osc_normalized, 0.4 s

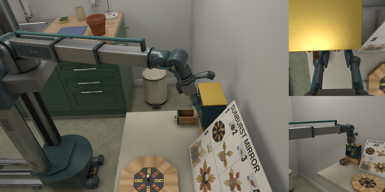R 934 -335 992, 37 -1 -93, -3 -100 0, 34. Camera 788 -1044 1619, -8 78 -62, 100 3 -9

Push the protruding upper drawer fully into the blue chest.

[-0.224, 0.099, -0.072, 0.000, 0.005, -0.005, 0.08]
